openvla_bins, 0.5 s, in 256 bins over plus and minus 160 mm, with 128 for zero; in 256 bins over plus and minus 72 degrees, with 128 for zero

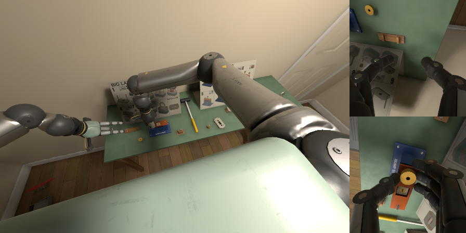R -147 47 721, 0 52 85, -55 -71 44, 23, tips 0 -21 145, 23 15 146, 0 20 147, -23 17 146. L -373 86 627, 11 24 96, -96 27 5, 44, tips 0 31 145, 23 -103 129, 0 -30 147, -23 -103 129. Base. Head -16 58. Camera 1600, 0 -52 -85

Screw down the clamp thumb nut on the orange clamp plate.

128 128 128 128 74 40 67 128 124 128 128 134 128 128 132 128 128 132 128 128 128 128 128 128 128 89 128 128 128 128 128 128 128 128 128 128 128 128 128 128 128 128 128
